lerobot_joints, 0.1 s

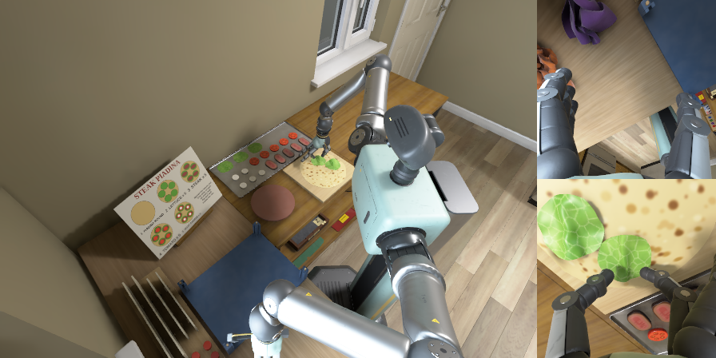R joints 36 121 -90 120 -37 0 77, 146 -587 60, -1 -1 -100, 98 22 -1, 33, tips 0 -25 145, 23 101 130, 0 25 147, -23 98 133. L joints -24 131 24 117 -66 29 -129, 450 367 296, 0 0 -100, 0 -100 0, 126, tips 0 76 145, 23 -74 147, 0 -74 147, -23 -74 147. Torso joints 802. Base. Camera 457 542 1216, -2 -64 -77, -100 3 1
{"right_j1.pos": 36.3, "right_j2.pos": 120.6, "right_j3.pos": -90.1, "right_j4.pos": 120.1, "right_j5.pos": -36.6, "right_j6.pos": -0.1, "right_j7.pos": 77.0, "right_grip.pos": 26, "right_thumb_x.pos": 0.0, "right_thumb_y.pos": -25.3, "right_thumb_z.pos": 144.8, "right_index_x.pos": 23.0, "right_index_y.pos": 101.0, "right_index_z.pos": 130.3, "right_middle_x.pos": 0.0, "right_middle_y.pos": 25.0, "right_middle_z.pos": 146.5, "right_ring_x.pos": -23.0, "right_ring_y.pos": 98.2, "right_ring_z.pos": 133.1, "left_j1.pos": -24.3, "left_j2.pos": 130.5, "left_j3.pos": 24.5, "left_j4.pos": 117.2, "left_j5.pos": -66.5, "left_j6.pos": 29.2, "left_j7.pos": -129.2, "left_grip.pos": 100, "left_thumb_x.pos": 0.0, "left_thumb_y.pos": 75.7, "left_thumb_z.pos": 144.9, "left_index_x.pos": 23.0, "left_index_y.pos": -74.1, "left_index_z.pos": 146.5, "left_middle_x.pos": 0.0, "left_middle_y.pos": -74.1, "left_middle_z.pos": 146.5, "left_ring_x.pos": -23.0, "left_ring_y.pos": -74.1, "left_ring_z.pos": 146.5, "t1.pos": 801.7, "forward.pos": 0.0, "left.pos": 0.0, "turn_left.pos": 0.0}

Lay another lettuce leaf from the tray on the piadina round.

{"right_j1.pos": 35.7, "right_j2.pos": 119.2, "right_j3.pos": -83.6, "right_j4.pos": 118.0, "right_j5.pos": -41.3, "right_j6.pos": 1.9, "right_j7.pos": 76.1, "right_grip.pos": 24, "right_thumb_x.pos": 0.0, "right_thumb_y.pos": -24.0, "right_thumb_z.pos": 144.6, "right_index_x.pos": 23.0, "right_index_y.pos": 102.3, "right_index_z.pos": 129.0, "right_middle_x.pos": 0.0, "right_middle_y.pos": 23.4, "right_middle_z.pos": 146.5, "right_ring_x.pos": -23.0, "right_ring_y.pos": 103.0, "right_ring_z.pos": 129.4, "left_j1.pos": -24.5, "left_j2.pos": 130.7, "left_j3.pos": 24.5, "left_j4.pos": 117.1, "left_j5.pos": -66.4, "left_j6.pos": 29.2, "left_j7.pos": -129.2, "left_grip.pos": 100, "left_thumb_x.pos": 0.0, "left_thumb_y.pos": 75.7, "left_thumb_z.pos": 144.9, "left_index_x.pos": 23.0, "left_index_y.pos": -74.1, "left_index_z.pos": 146.5, "left_middle_x.pos": 0.0, "left_middle_y.pos": -74.1, "left_middle_z.pos": 146.5, "left_ring_x.pos": -23.0, "left_ring_y.pos": -74.1, "left_ring_z.pos": 146.5, "t1.pos": 801.7, "forward.pos": -0.1, "left.pos": 0.0, "turn_left.pos": 0.0}
